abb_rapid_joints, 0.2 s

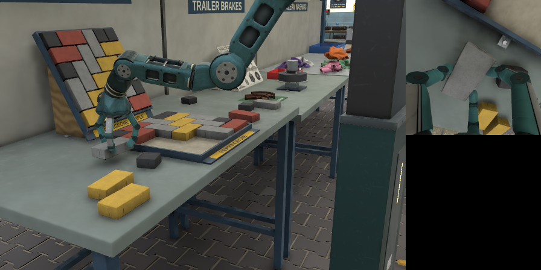R joints -27 24 76 -17 -64 -153, 540 203 57, 0 0 -100, -100 -4 0, 65, tips 0 -51 152, 31 18 151, -31 18 151. Torso joints 787. Base. Camera -312 928 414, 57 -77 -29, -81 -59 -2
MoveAbsJ [-27.0,24.4,75.9,-17.2,-64.1,-152.6], vmax, fine, tool0;
g_MoveTo 65.4;
Set_thumb [0.0,-51.1,152.1];
Set_index [31.3,18.1,150.8];
Set_middle [-30.9,17.9,150.8];
Set_torso [787.4];
Set_base [0.0,0.0,0.0];

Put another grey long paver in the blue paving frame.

MoveAbsJ [-26.4,23.8,79.9,-22.2,-70.1,-145.2], vmax, fine, tool0;
g_MoveTo 50.6;
Set_thumb [0.0,-18.8,144.1];
Set_index [13.3,-1.9,141.8];
Set_middle [-13.4,-0.6,142.3];
